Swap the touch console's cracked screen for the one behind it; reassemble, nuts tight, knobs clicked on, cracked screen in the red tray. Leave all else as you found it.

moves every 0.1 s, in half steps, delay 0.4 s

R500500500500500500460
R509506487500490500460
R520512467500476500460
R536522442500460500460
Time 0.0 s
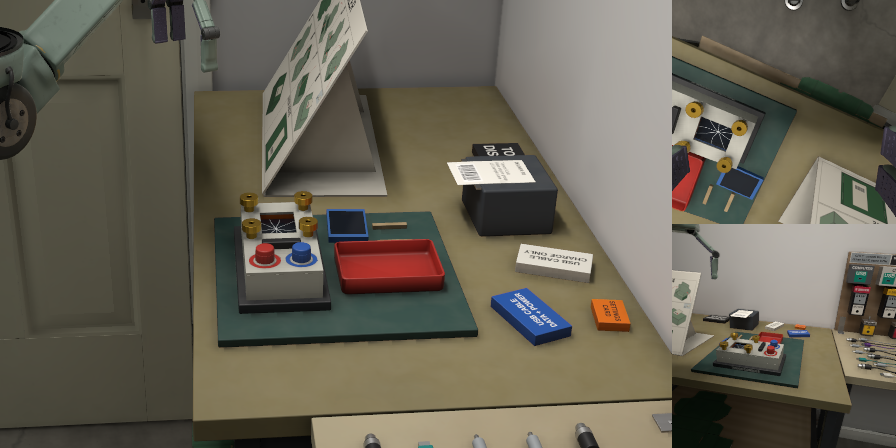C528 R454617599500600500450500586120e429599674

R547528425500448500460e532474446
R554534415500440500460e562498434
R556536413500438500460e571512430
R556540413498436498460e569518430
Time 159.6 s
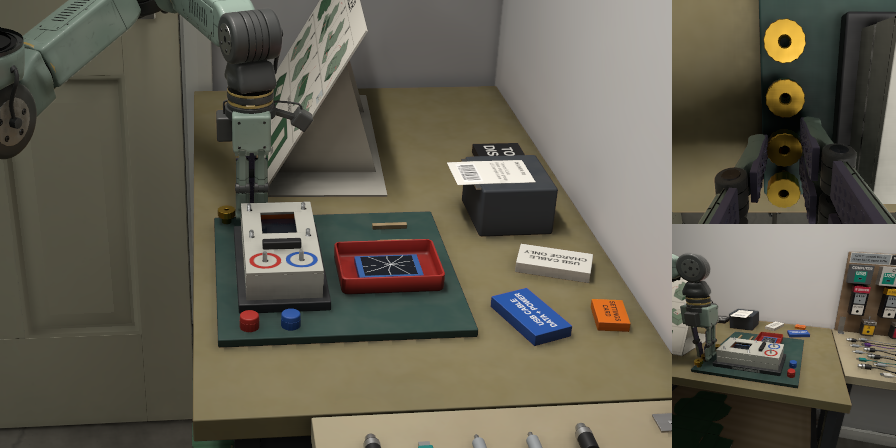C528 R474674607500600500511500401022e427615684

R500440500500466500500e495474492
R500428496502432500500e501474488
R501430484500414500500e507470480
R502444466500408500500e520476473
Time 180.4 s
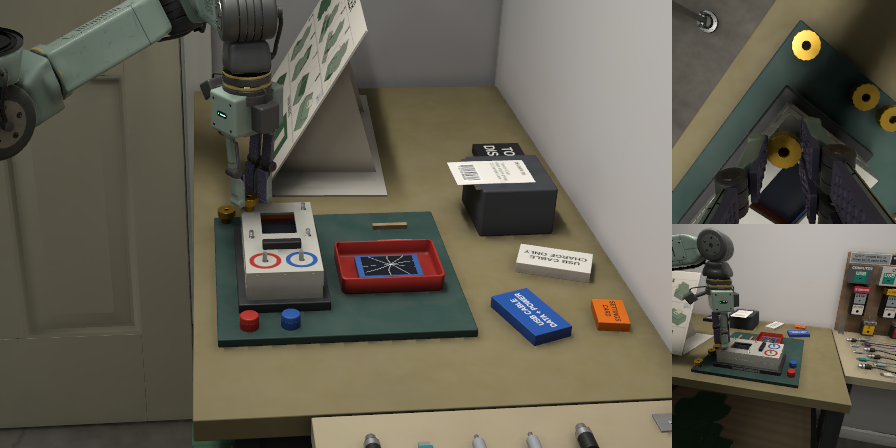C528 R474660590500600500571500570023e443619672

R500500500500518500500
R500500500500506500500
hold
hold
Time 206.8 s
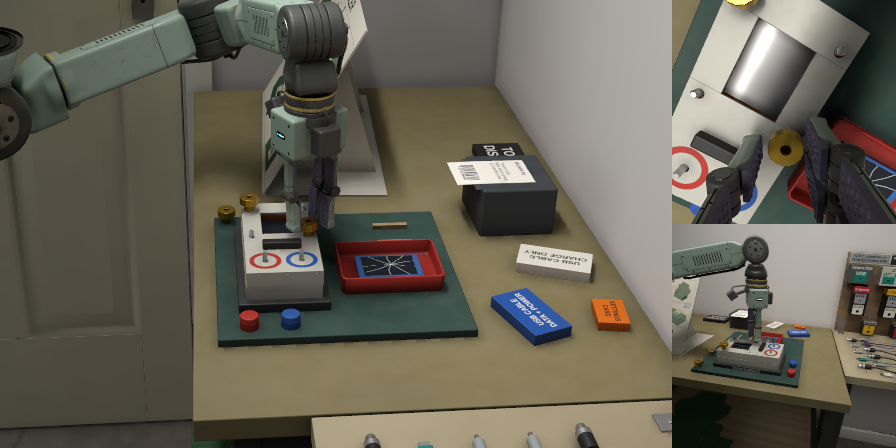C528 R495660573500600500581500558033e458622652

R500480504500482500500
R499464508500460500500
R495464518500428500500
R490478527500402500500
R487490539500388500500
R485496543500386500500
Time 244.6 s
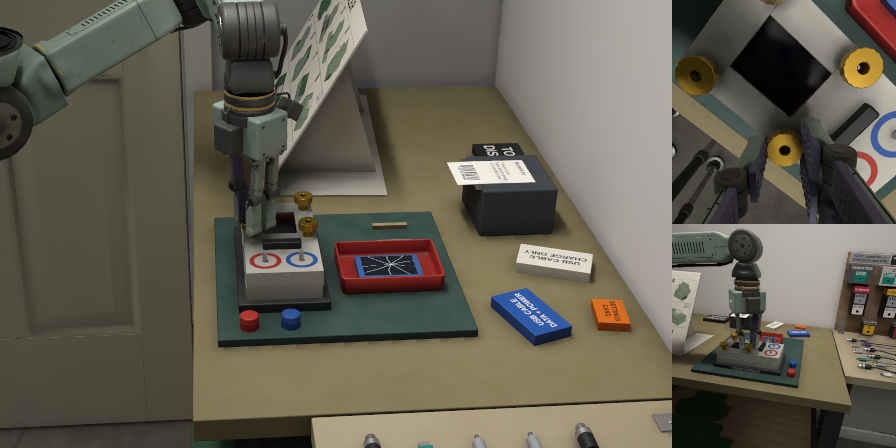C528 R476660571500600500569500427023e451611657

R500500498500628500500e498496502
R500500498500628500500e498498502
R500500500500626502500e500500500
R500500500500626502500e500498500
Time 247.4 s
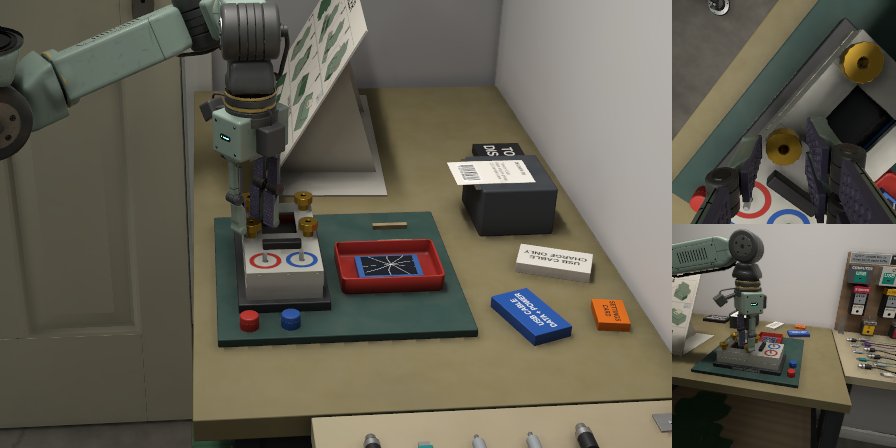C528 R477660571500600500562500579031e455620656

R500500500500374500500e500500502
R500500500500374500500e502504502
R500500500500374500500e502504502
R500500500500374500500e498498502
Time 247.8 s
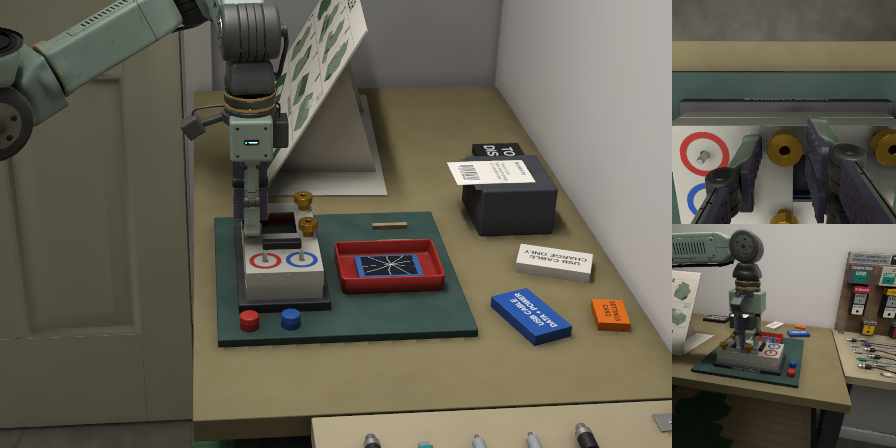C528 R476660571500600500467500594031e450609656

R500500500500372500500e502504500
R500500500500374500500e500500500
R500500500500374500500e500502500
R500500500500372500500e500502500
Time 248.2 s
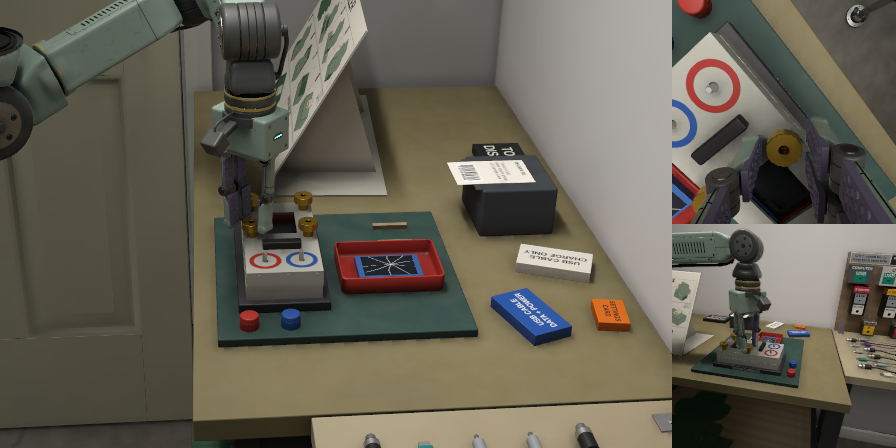C528 R476660571500600500410500544031e451610657

R500500500500372500500e500500500
R500500500500372500500e502504500
R500500500502372500500e496492500
R500500500500374500500e500500500
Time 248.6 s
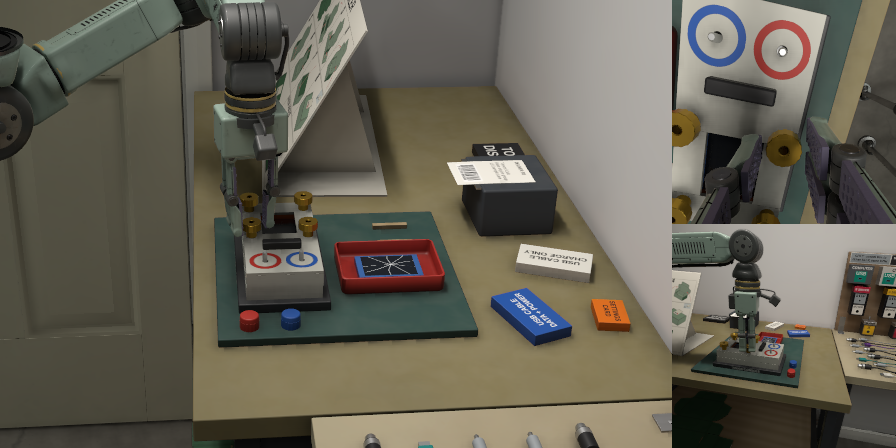C528 R476660571500600500409500459031e451610657

R500500500500372500500e498494500
R500500500500374500500e502502500
R500500500500376500500e500500498
R500500500500384500469e502506500
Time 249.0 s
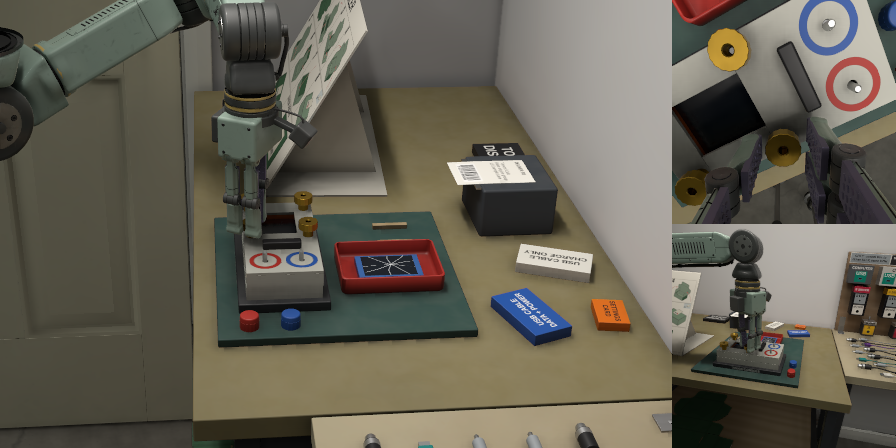C528 R477660571500600500477500403031e451610657

R500500500500422500500
R500500500500476500500
R500500500500546500500
R500500498500596500500
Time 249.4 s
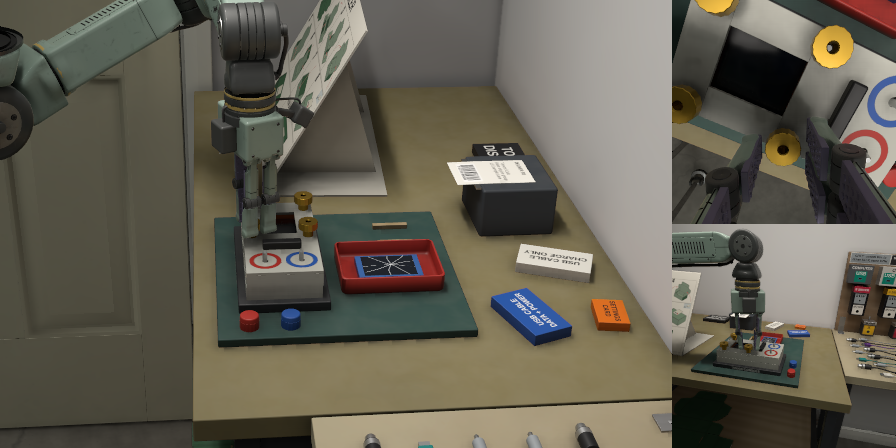C528 R476660571500600500567500426031e451610657

R500500498500620500500e524550494
R500500498500628500500e520544495
R500500498498628500500e508520499
R500500498498630500500e502506500
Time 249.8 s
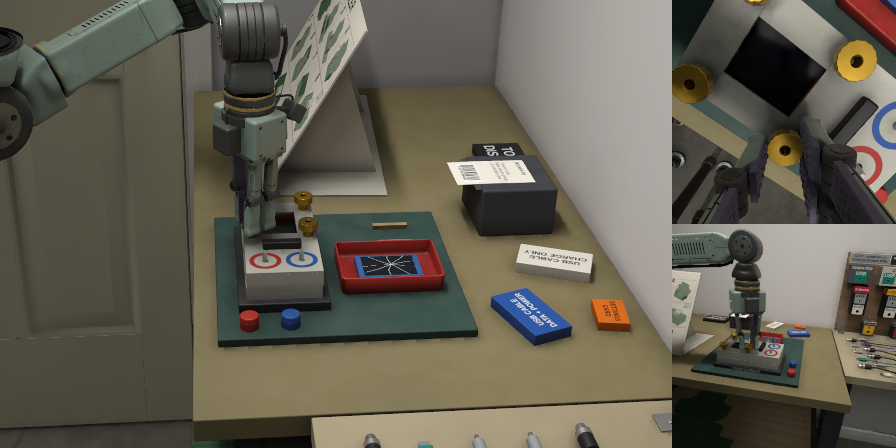C528 R476660571500600500553500415023e452613657

R500500498500630500500e500500500
R500500498500628500500e502504500
R498500498500630502500e500498500
R498500498500630502500e500500500
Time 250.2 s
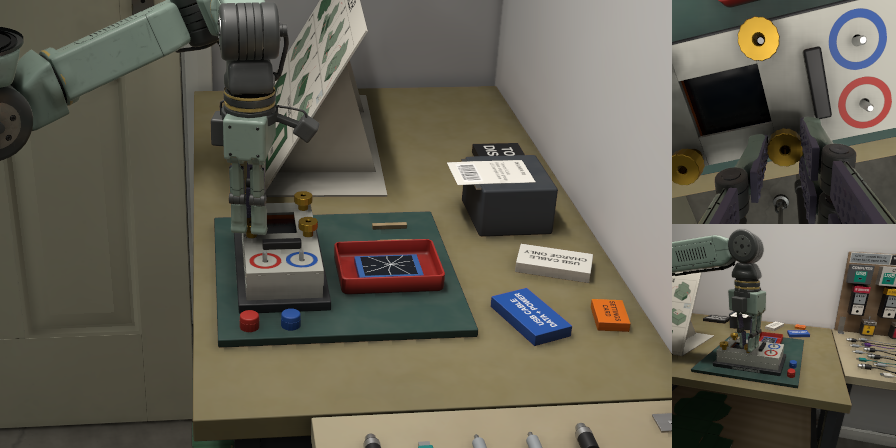C528 R476660571500600500478500402022e454618656

R498500498500626502500e498496500
R498500498500628502500e502506500
R498500500500628502500e500500500
R498500500500628502500e498494502
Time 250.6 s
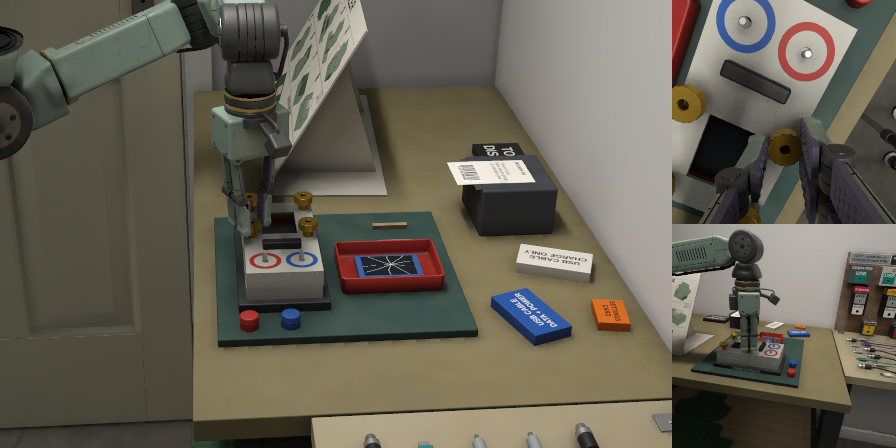C528 R477660571500600500410500457022e455618656

R498500500500630502500e498496502
R498500500500626502500e500498500
R498500500500628502500e502504498
R498500500500628500500e500500500
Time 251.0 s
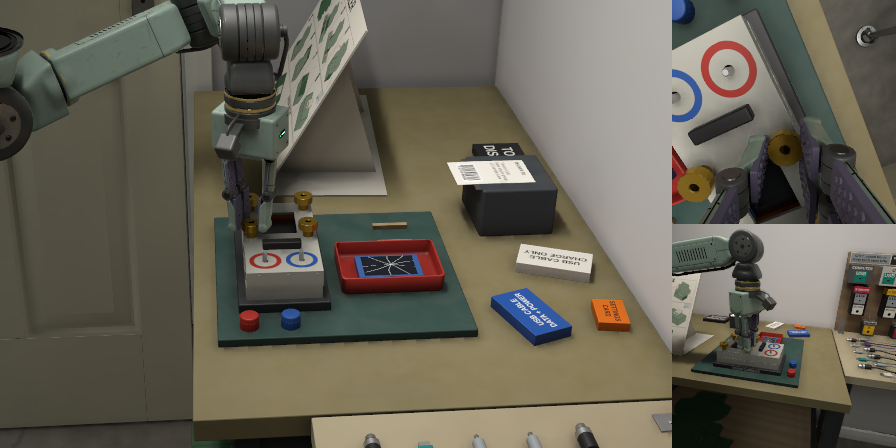C528 R477660571500600500410500543022e455619656

R498500500500626500500e502504498
R500500500500628500500e500500500
R500500502500626500500e500502500
R500500502500618500500
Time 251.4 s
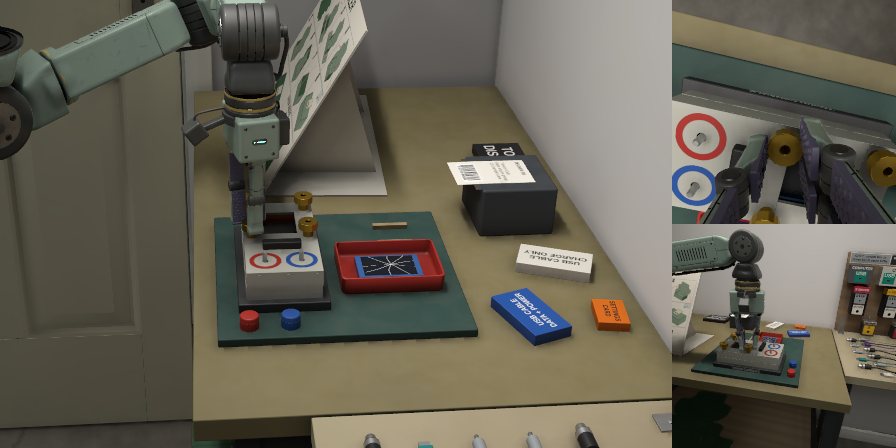C528 R477660571500600500477500597022e454618656

R500500500500578500500
R500500500500530500500
hold
hold
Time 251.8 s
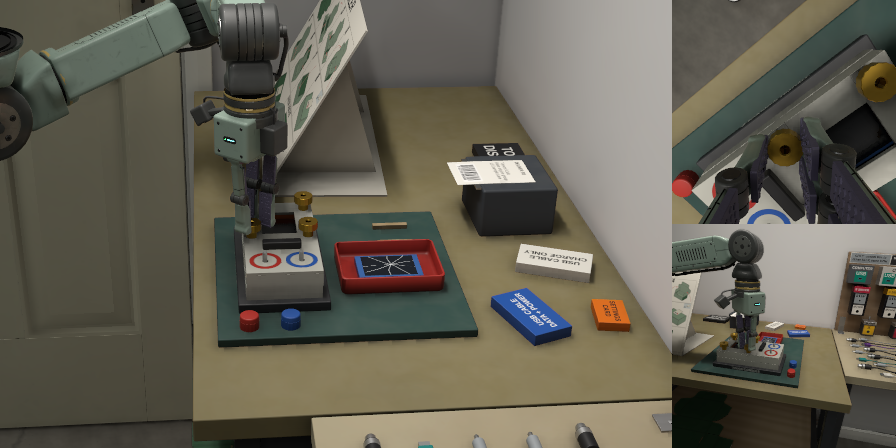C528 R476660571500600500561500579022e454618656

R500500500500500500510
R500500500500490500509
R500500500500448500500
R500500500500404500500
R500500500500380500500
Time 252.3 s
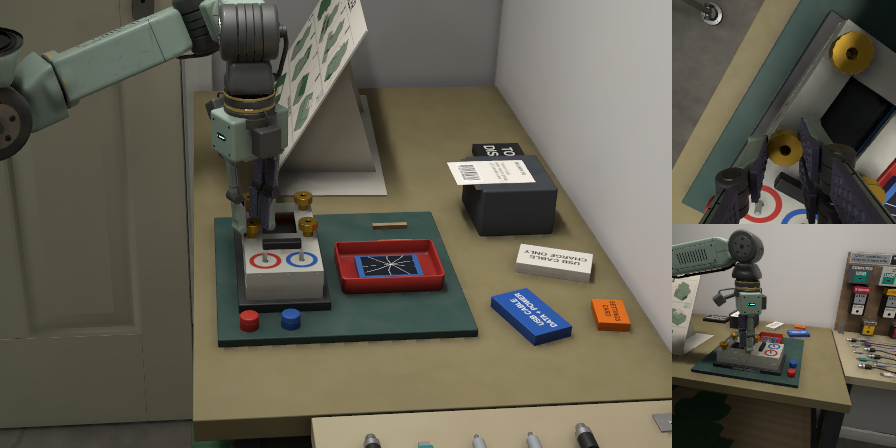C528 R476660571500600500578500563022e456621656

R500498500500374500500e476446502
R500500500500372500500e482460501
R500500500500372500500e490480501
R500500500500374500500e500502502
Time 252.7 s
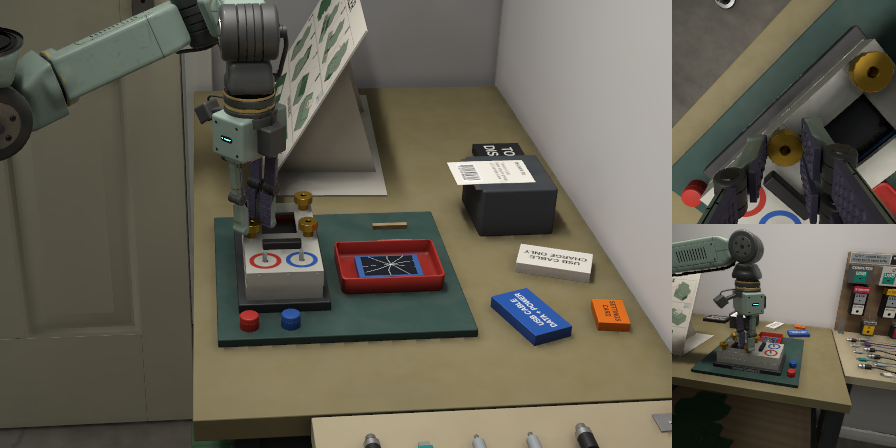C528 R476660571500600500553500585026e454618656

R500500500500372500500e498496502
R500500500500372500500e500500500
R500500502500374500500e496492502
R500500500500374500500e502504500
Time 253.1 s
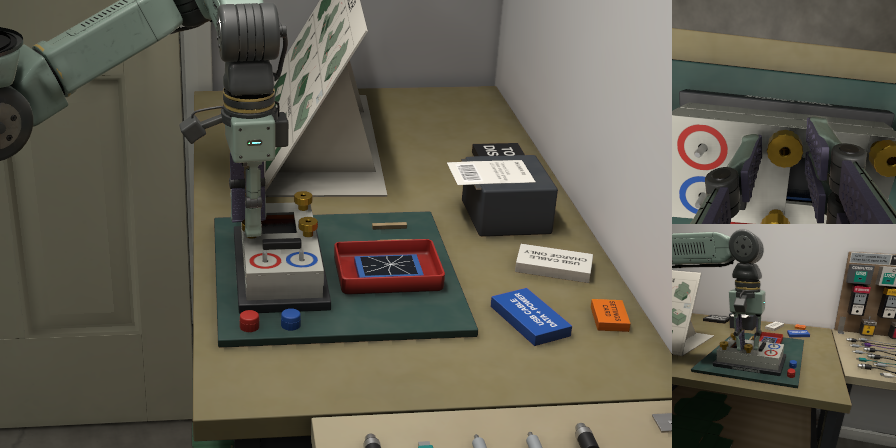C528 R476660571500600500468500595031e451610657

R500500500500376500500e500500500
R500500498500374500500e502504500
R502500500500372500500e502504500
R500500500500374500500e498498500
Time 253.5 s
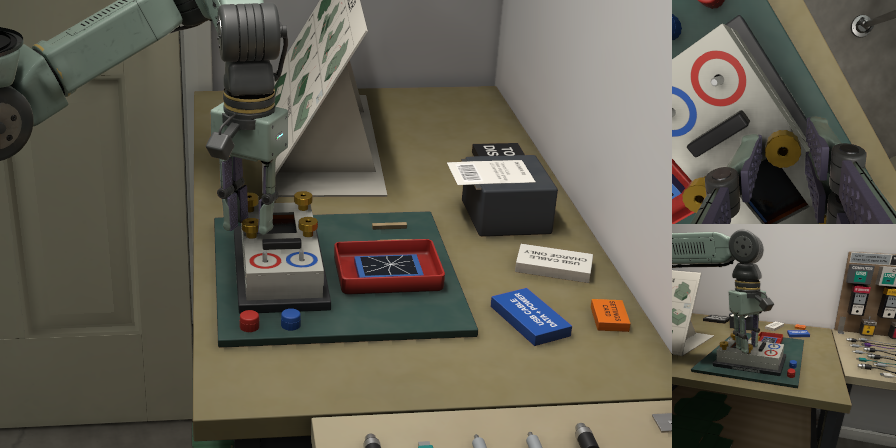C528 R476660571500600500406500533031e451610657

R500500500500372500500e502504498
R500498500500374500500e498496500
R500500500500372500500e502504500
R500500502500372500500e500502500
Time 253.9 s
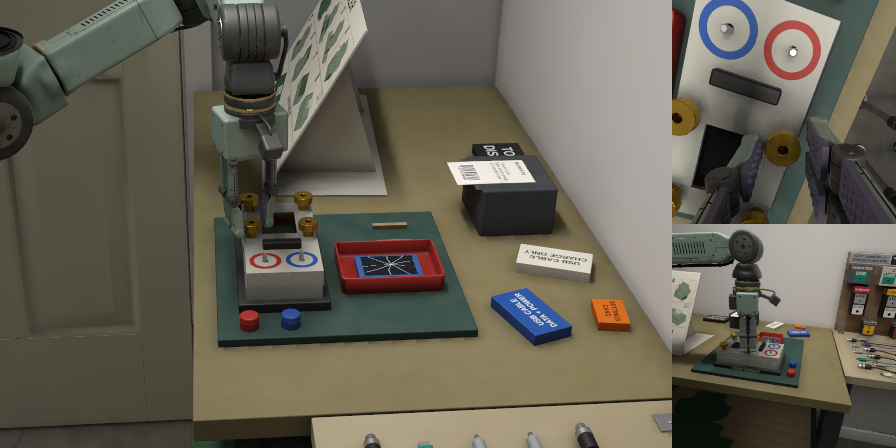C528 R476660571500600500414500448031e451610657

R500500500500372500500e502504500
R500500500500372500500e502502498
R500500500500382500469e500498498
R500500500500426500500
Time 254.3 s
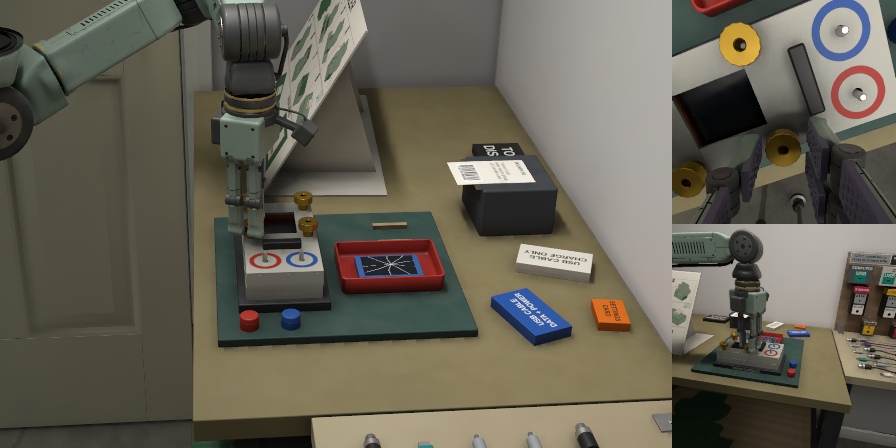C528 R476660571500600500487500401031e451610657

R500500500500480500500
R500500500500544500500
R500500498500596500500
R500500498500622500500e524552496
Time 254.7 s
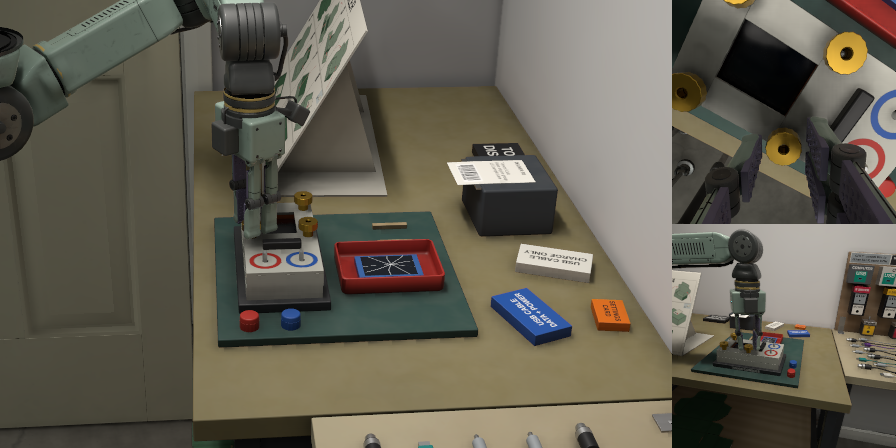C528 R476660571500600500568500427031e451610657

R500500498500628500500e520544495
R500500498500628500500e508518499
R500500498500630500500e504508498
R500500498500626500500e500500500
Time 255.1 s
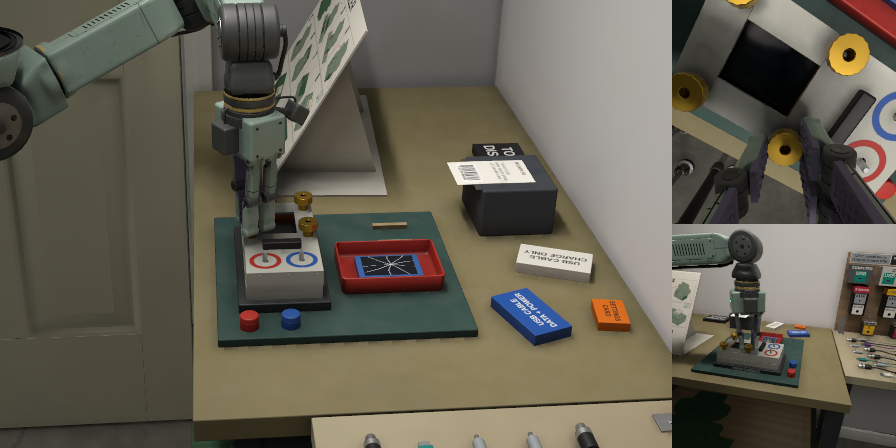C528 R476660571500600500553500415023e452613657

R500500498500628502500e502502498
R498500498500630502500e498494500
R498500498500630500500e500500500
R498500498498630500500e500500500
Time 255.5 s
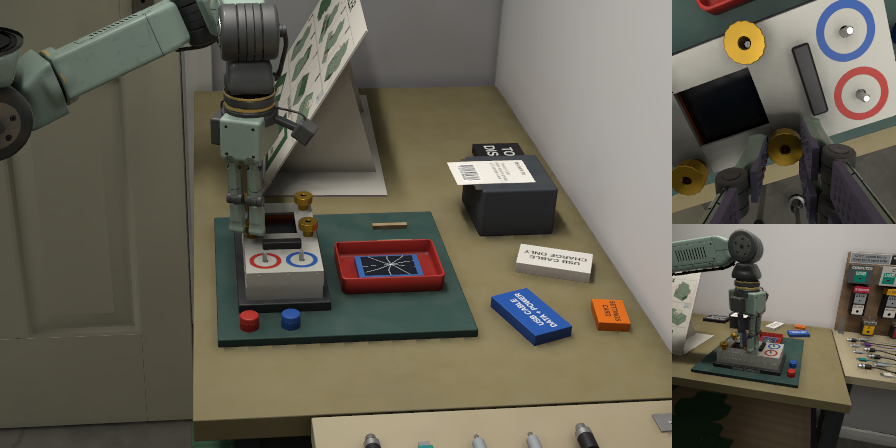C528 R476660571500600500467500406022e454618656

R498500498498628502500e502506500
R498500498500628502500e500500500
R498500498500628502500e502504498
R498500500500628500500e500500500
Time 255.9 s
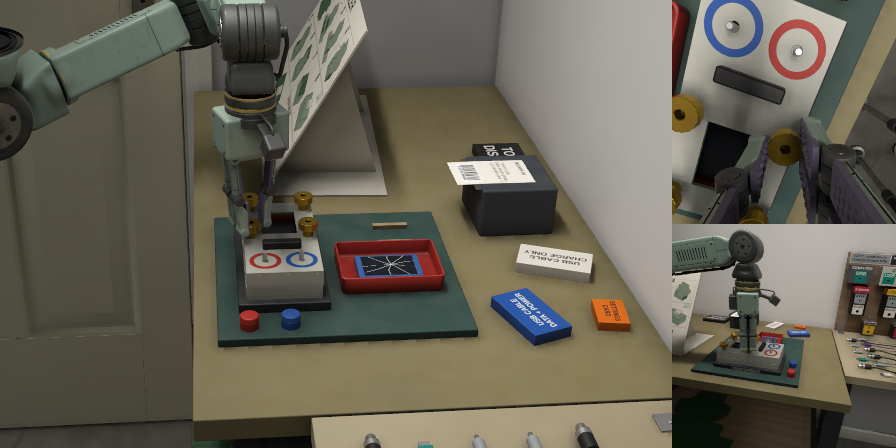C528 R477660571500600500406500466022e454618656

R498500500500628500500e502504500
R498500500500626502500e500498500
R498500500500626500500e500502500
R498500500500628500500e498496500
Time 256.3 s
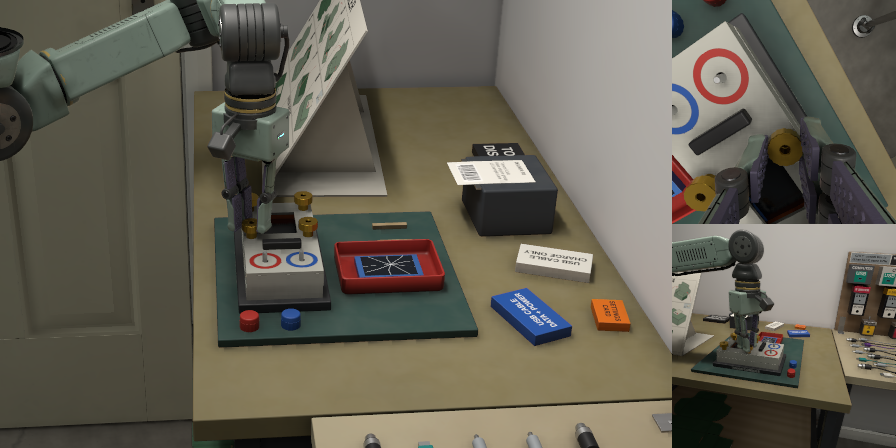C528 R477660571500600500415500553022e455619656

R498500500500626500500e500502502
R498500500500626500500e500498500
R500500500500622500500
R502500498500578500500
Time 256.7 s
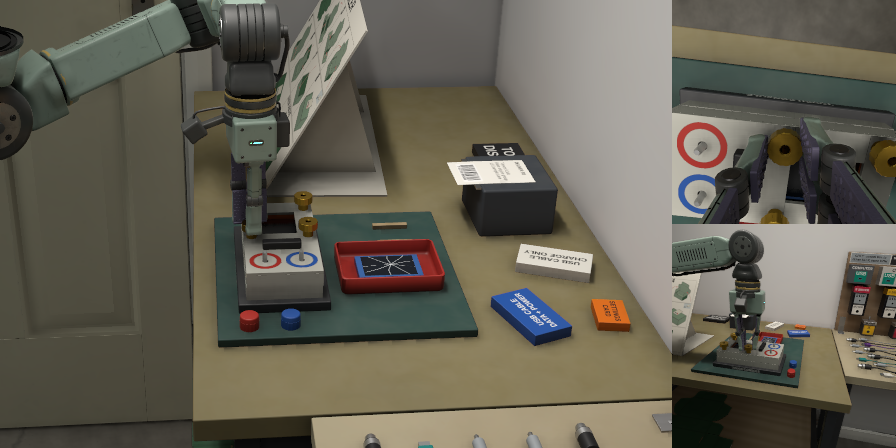C528 R477660571500600500488500599022e455619656

R500500498500532500500
hold
hold
R500500498500524500500
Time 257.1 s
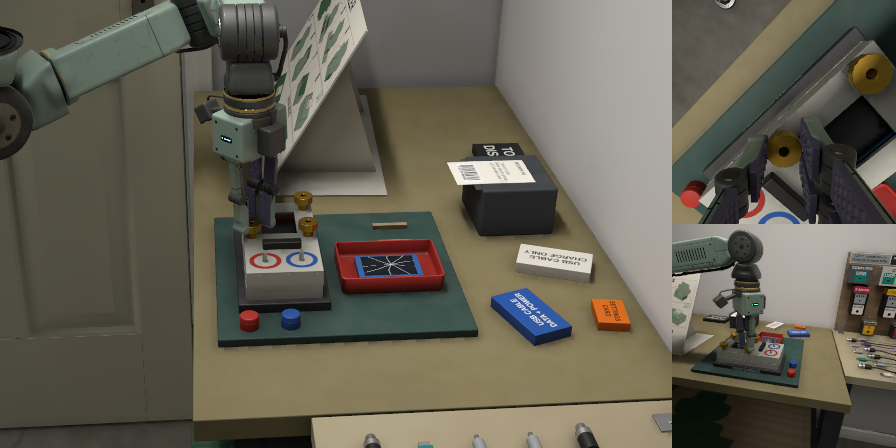C528 R476660571500600500574500568023e455621656

R500500498500542500510
R500500498498536500500
R500500498498518500500
R500500500500506500500
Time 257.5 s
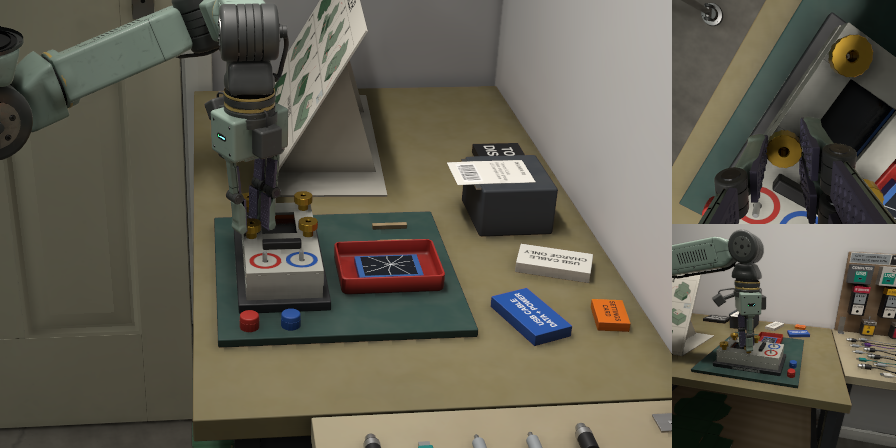C528 R476660571500600500577500564023e455621656

hold
hold
hold
hold
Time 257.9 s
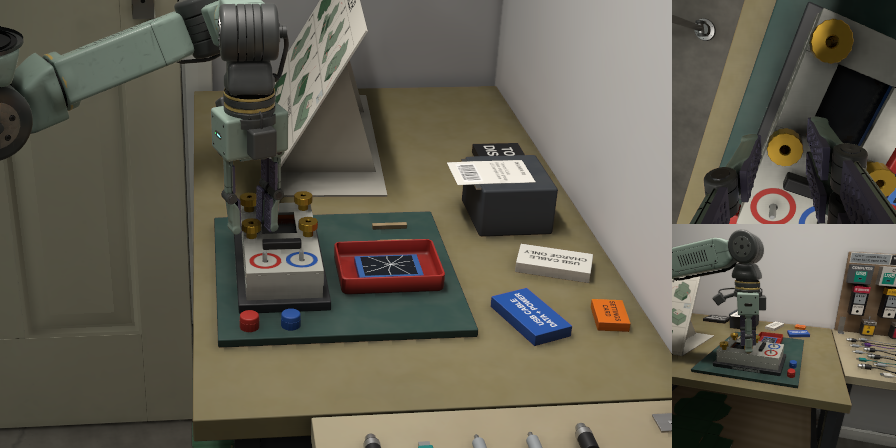C528 R476660571500600500589500546033e456623656

R500482496500484500500
R501466488500464500500
R502466468500434500500
R503484450500408500500e499442460
R504496438500394500500e501444450
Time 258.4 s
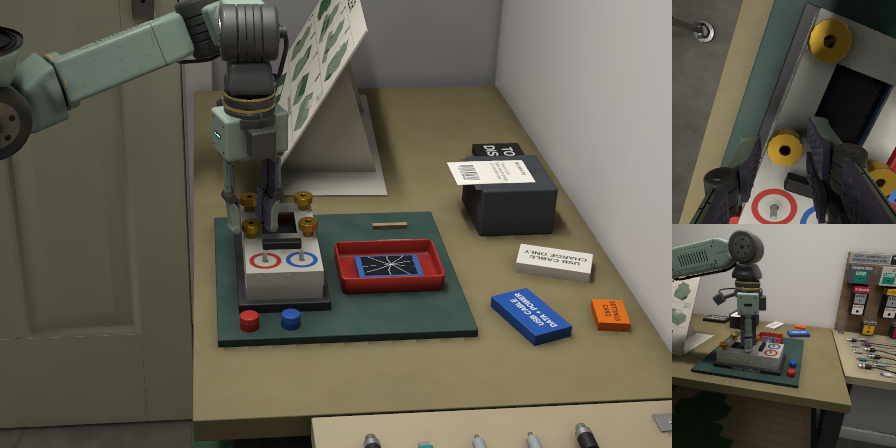C528 R476660571500600500589500546033e456623656

R502498434500392500500e501450446
R503498430500388500500e512472441
R504500434500390500500e516488441
R504502434500388500500e518498439
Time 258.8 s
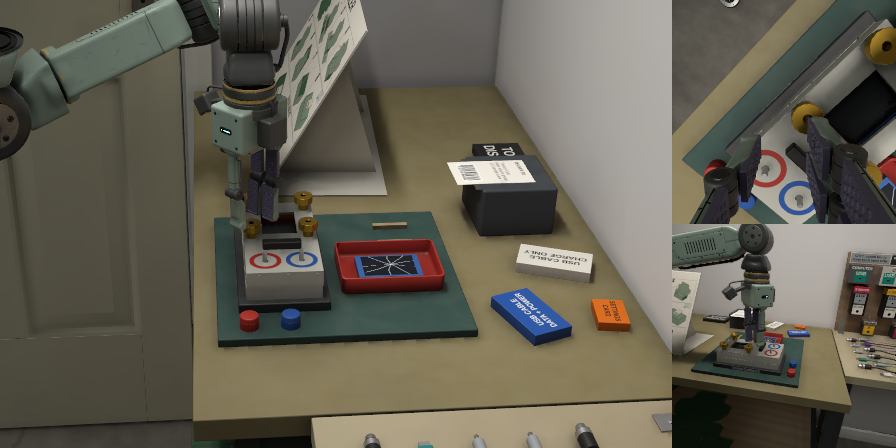C528 R477655563500600500555500583033e456615650

R504504438500390498500e516502443
R501514446500390498500e515510453
R501526456498390498500e514514463
R502540472498388500500e511516481
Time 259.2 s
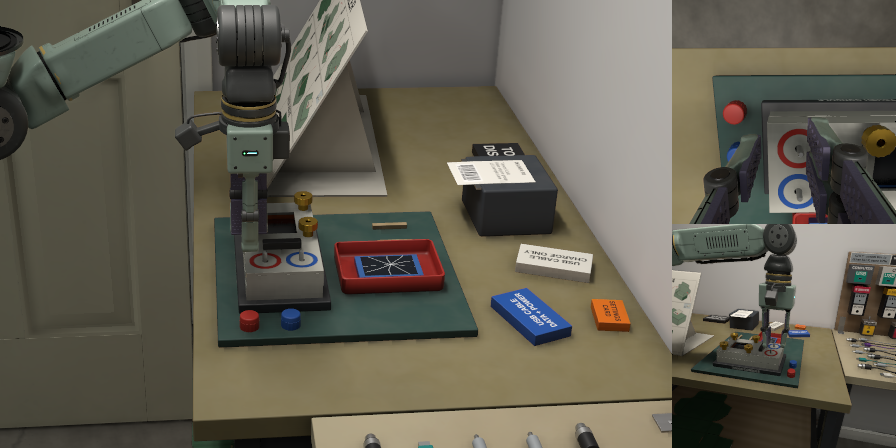C528 R478655548499600501470499595033e459608635

R501550484500392500500e513528491
R501556492500398500500e510526499
R500552498500412500500
R500530500500446498500
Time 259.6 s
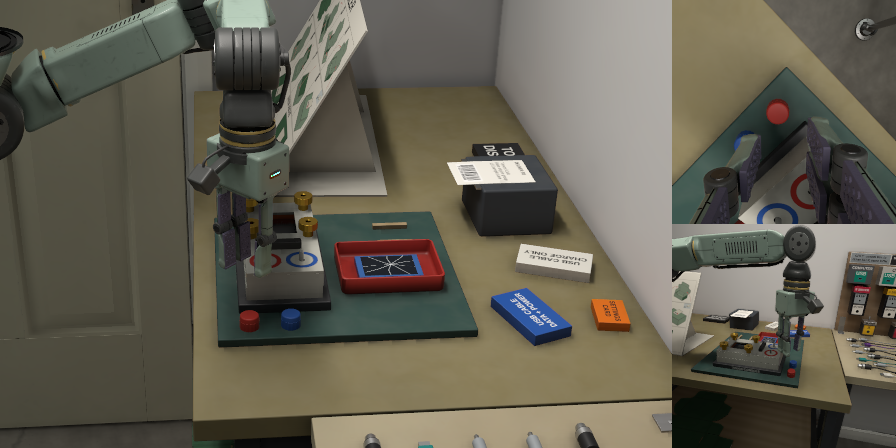C528 R478658539500600500417500556033e462609627

R500510500500480498500
R500500500
hold
R500502502
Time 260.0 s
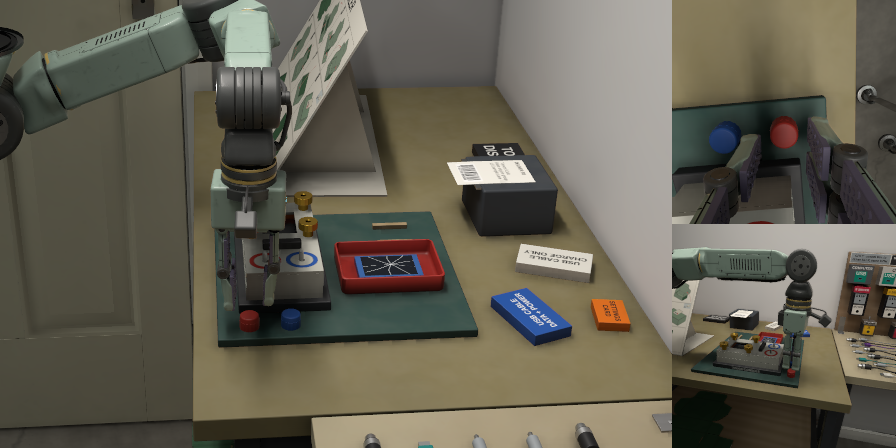C528 R478669538499600500400499492033e463613626

R500514500
R500526500
R500530500
R500526500498500500467
R500516500
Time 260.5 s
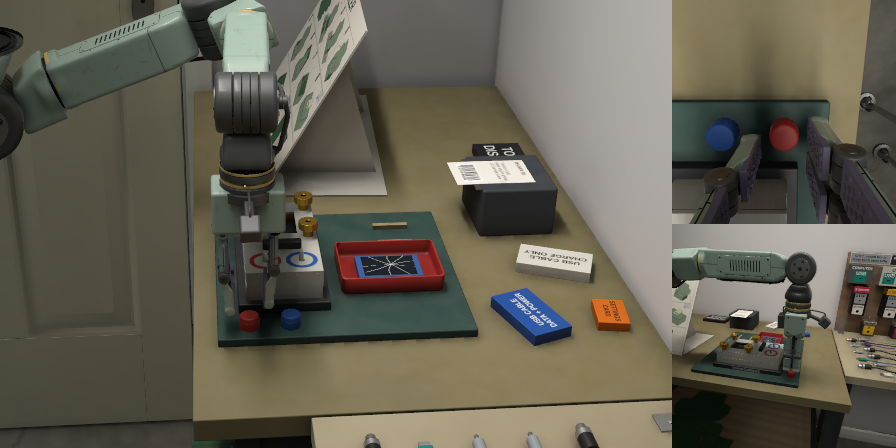C528 R478670538500600500401500489033e463613626

R500508502
R500502500
hold
hold
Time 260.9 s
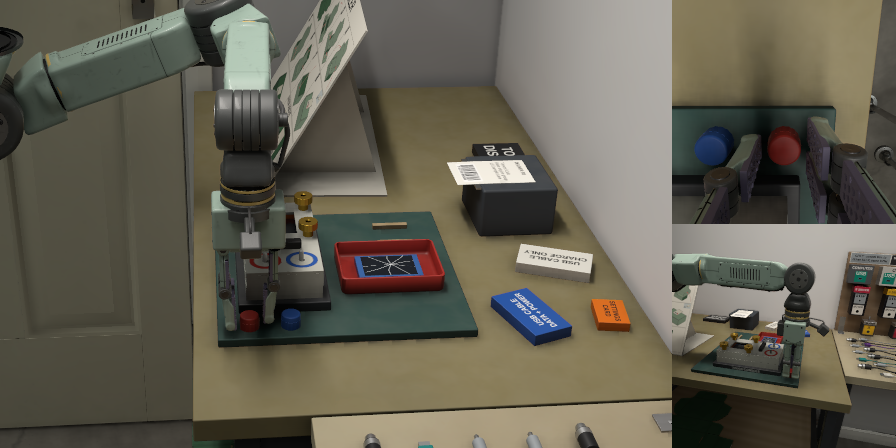C528 R478675538500600500401500489031e464615627

hold
hold
R500476500
R500450500
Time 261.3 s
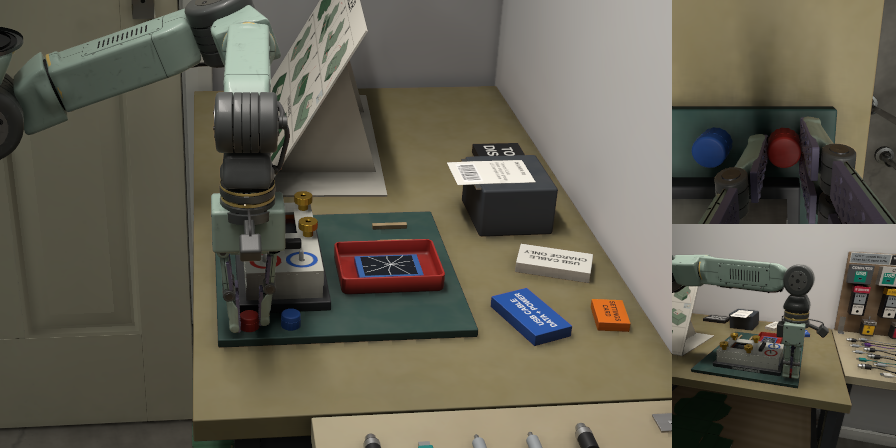C528 R478676538500600500401500489022e464615627

R500420502
R501408510
R510420539
R516448569
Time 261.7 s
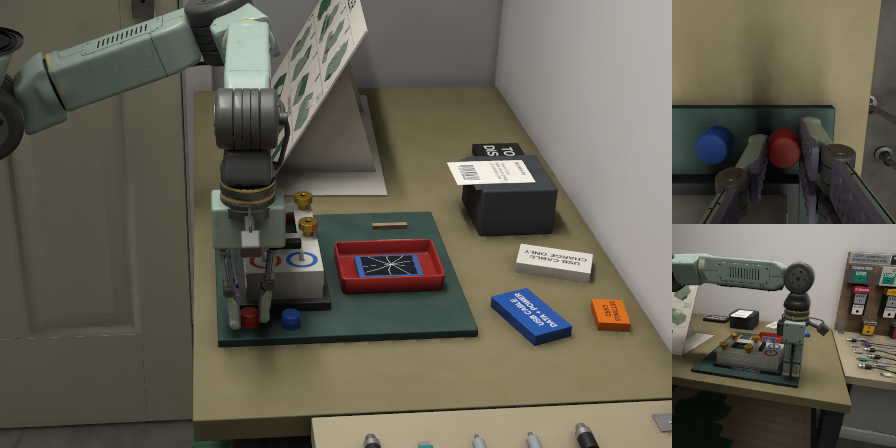C528 R478671538500600499401500489022e463613627

R517484581
R515506575
R509516547
R505514518
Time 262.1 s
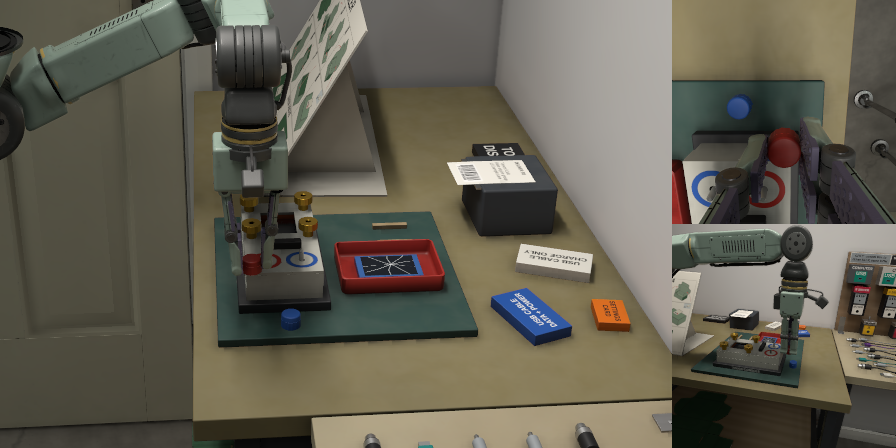C528 R480655545501600499401500489022e459607633

R502508500
hold
hold
hold
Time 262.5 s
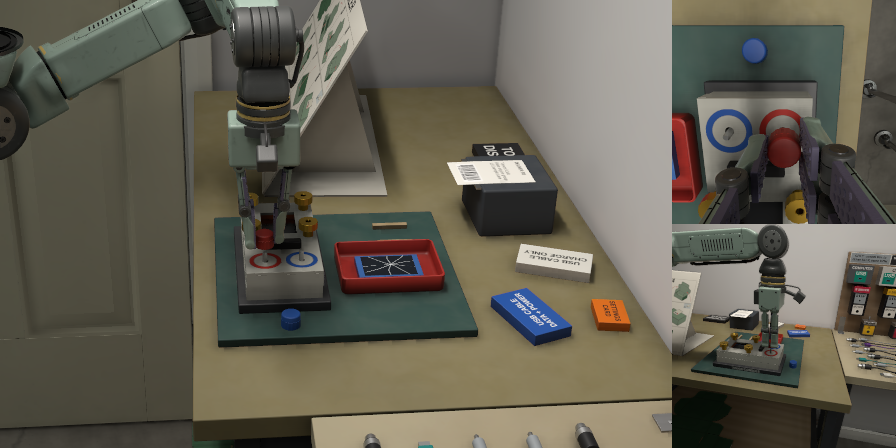C528 R482657555500600499401500489022e457608642

R500508500
R498516500
R500520502
R500518500
R500520500
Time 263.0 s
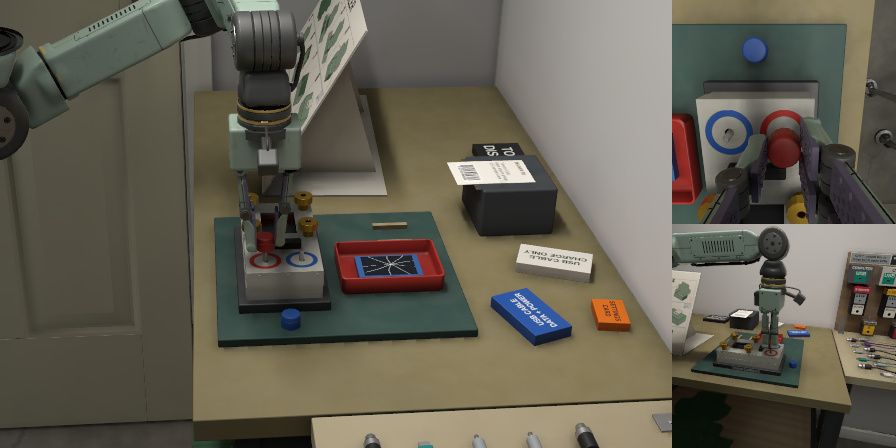C528 R482658555500600500401500489022e457609642

R500520500
R500524500
R500530500
R500530500
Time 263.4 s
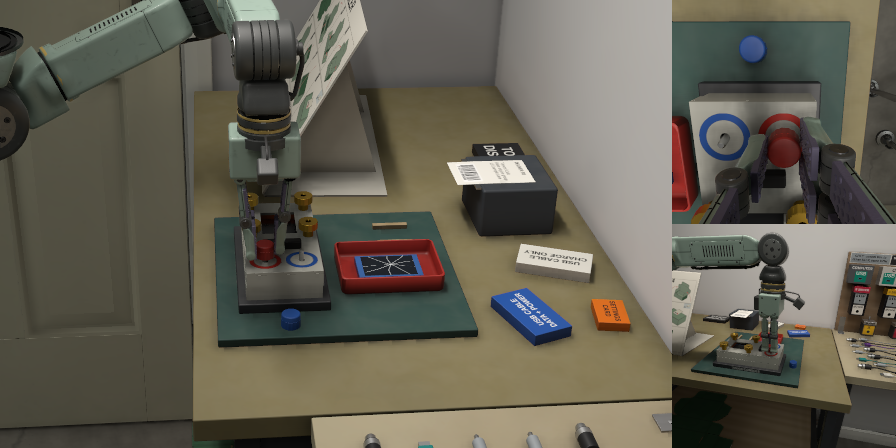C528 R482661555500600500401500489022e458610642

R500528500502500502500
hold
hold
R500508500
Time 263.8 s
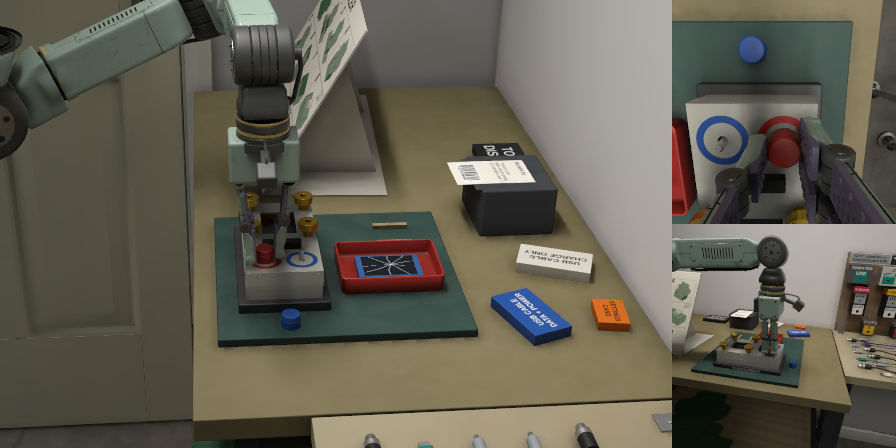C528 R482662555501600499401501489022e458611642

R500496500
R500494500
hold
hold
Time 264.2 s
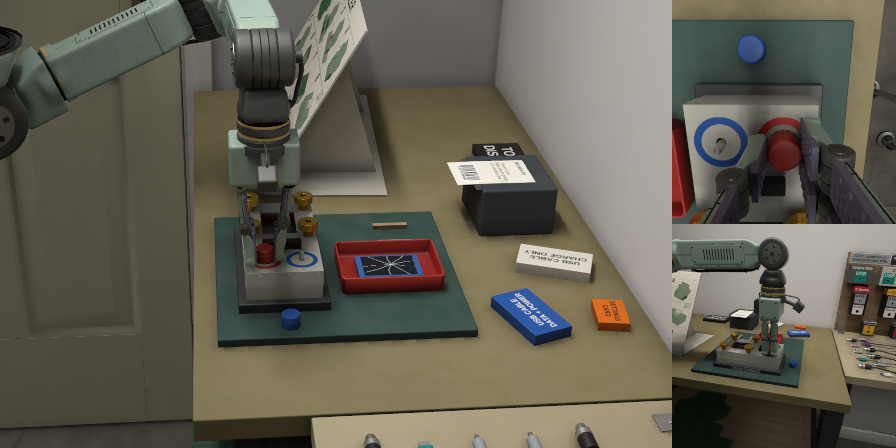C528 R482663555501600500401501489022e458611642

R500494500500500500511
hold
hold
hold
hold
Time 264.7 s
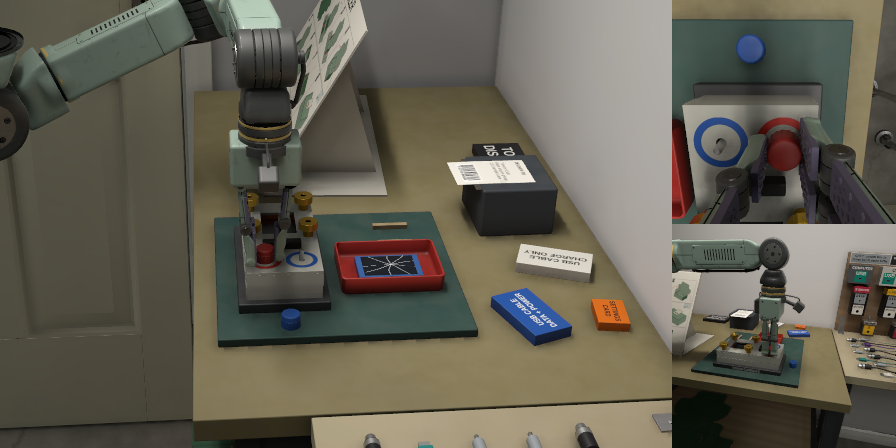C528 R482663555500600500401500489022e458611642

hold
R500488498
R502464496
R514456473
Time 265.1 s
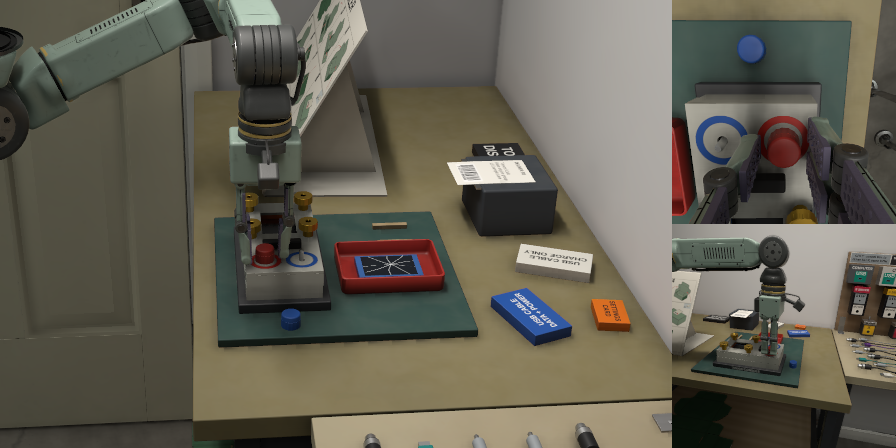C528 R482662555500600500401500489033e458610642

R534470438
R543508421
R539546430
R525568456
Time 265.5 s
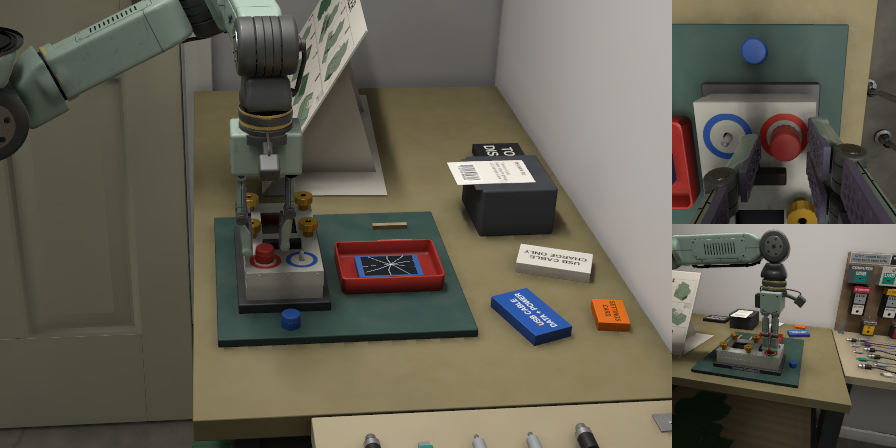C528 R482657555500600500401500489033e458609641

R511570479
R502550496
R500526500
hold
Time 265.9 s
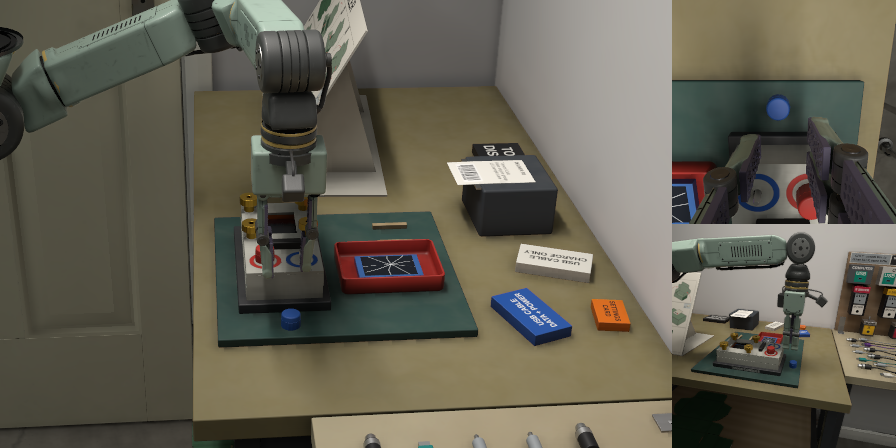C528 R490661541499600500401499489033e462610627

hold
hold
R500514500
R500528500
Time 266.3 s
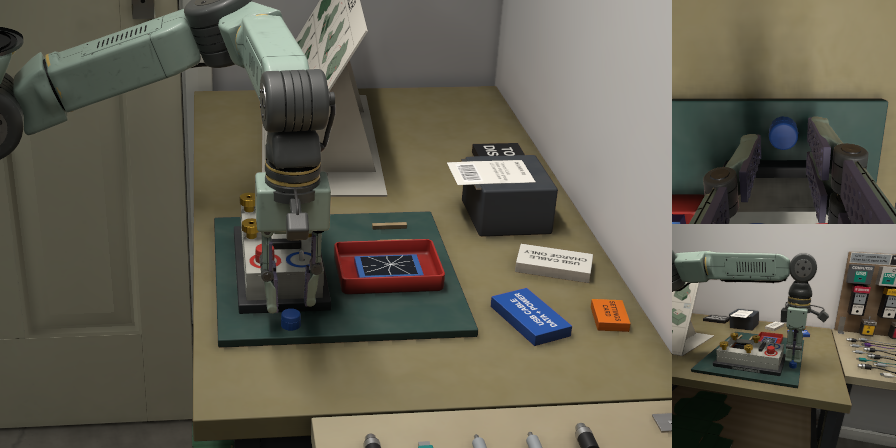C528 R491669539499600500401500489033e464615625

R500532500
R498526500500500500467
R498516500
R500510500
hold
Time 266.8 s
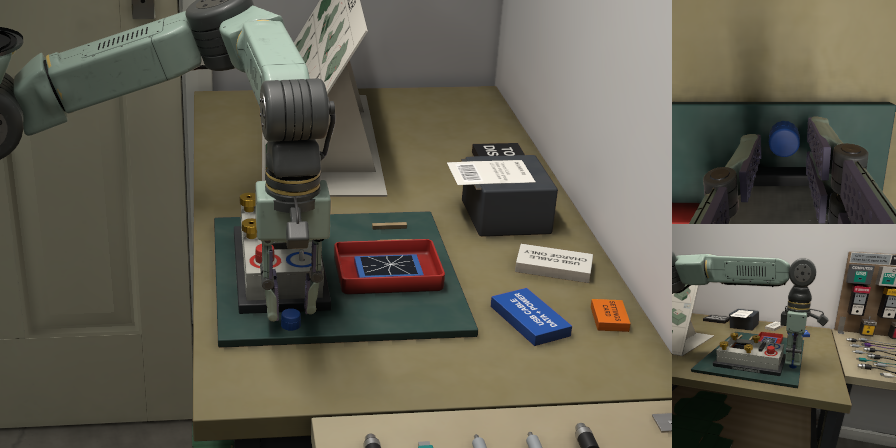C528 R491673539500600500401500489033e464616625

hold
hold
hold
R500476500
